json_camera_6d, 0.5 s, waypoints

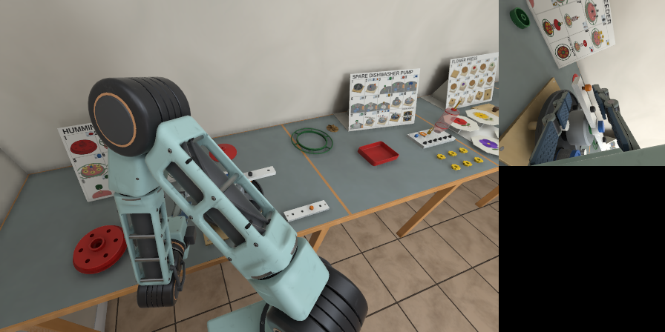R -201 107 676, -7 -50 86, -2 -87 -50, 45. Base. Camera 727, 0 -70 -71
{"arm": {"position": [-0.201, 0.107, 0.676], "rotation": [-0.997, 0.056, -0.052, -0.022, -0.866, -0.500], "gripper": 0.045}, "base": [0.000, 0.000, 0.000]}

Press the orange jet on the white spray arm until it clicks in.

{"arm": {"position": [-0.200, 0.118, 0.682], "rotation": [-0.997, 0.057, -0.055, -0.001, -0.705, -0.709], "gripper": 0.045}, "base": [0.000, 0.000, 0.000]}
